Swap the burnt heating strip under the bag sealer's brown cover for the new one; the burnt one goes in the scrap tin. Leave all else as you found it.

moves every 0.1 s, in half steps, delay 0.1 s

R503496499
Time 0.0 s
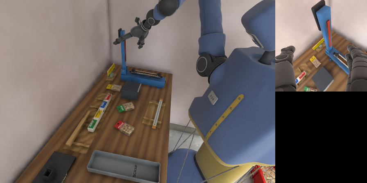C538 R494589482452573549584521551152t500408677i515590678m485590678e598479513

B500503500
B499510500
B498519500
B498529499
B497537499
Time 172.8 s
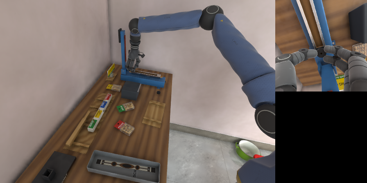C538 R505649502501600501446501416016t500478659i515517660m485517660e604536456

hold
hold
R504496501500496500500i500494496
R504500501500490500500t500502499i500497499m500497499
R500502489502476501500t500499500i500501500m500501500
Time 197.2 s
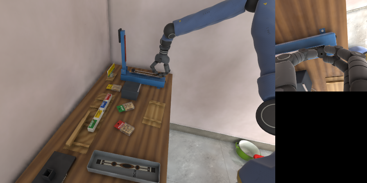C538 R556650490499600500588501452015t500479658i515516659m485516659e647510448

hold
hold
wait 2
R503498499500544500500
R504498499498586499500
R504500499498598499500
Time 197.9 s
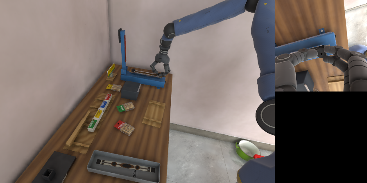C538 R556650491499600501574501433015t500479658i515516660m485516659e650514450

R504500499498598499500
R504496499498586499500
R504492499500568500500
R503490497500542500500
R503492497500518500500
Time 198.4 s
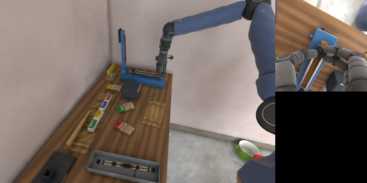C538 R556649491500600500510500400015t500479658i515516660m485516660e653520454

hold
hold
R504496501500496500500t500505498i500496497m500496498
R504498499500492500500t500501499i500499499m500499499
R504498489t500499500i500501500m500501500
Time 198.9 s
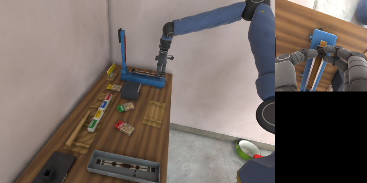C538 R556650491500600500502500400015t500479658i515517660m485516660e653521454

R507498475500500500500t500498500i500502500m500502500
R523498472500502500500t500498499i500504500m500504500
R537500479500502500500t500500499i500506500m500506500
R528500506t500502498i500506500m500507500
R507498534500502500500t500501499m500505500
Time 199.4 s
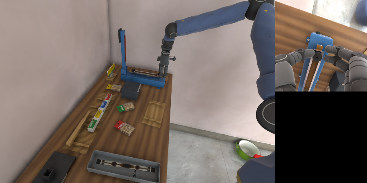C538 R561650487500600500502500400026t500472658i515521660m485521660e658520453

R481498536t500501500
R462498516
R453498501
R457498489500500500500m500494499
R473496469m500497499
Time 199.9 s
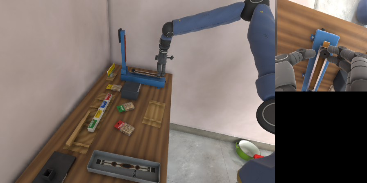C538 R554650492501600500502500400031t500473658i515528660m485526660e650522455

R494498456i500496500m500499500
R521496471i500498500
R539494497
R552498497t500504499
R553498489t500508498
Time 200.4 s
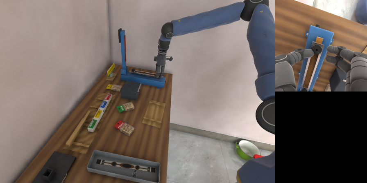C538 R556650488501600500502500400034t500467660i515524660m485524660e655520454

R533496509t500509498
R506498536t500508498
R479500535t500502500
R462500516t500499500
R454498503t500498500
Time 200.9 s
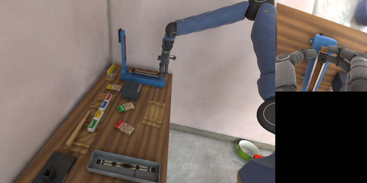C538 R558650492500600500502500400027t500476658i515524660m485529661e653521454

R459498490t500498500m500495498
R473496469m500498499
R494498456
R521496471
R539494497
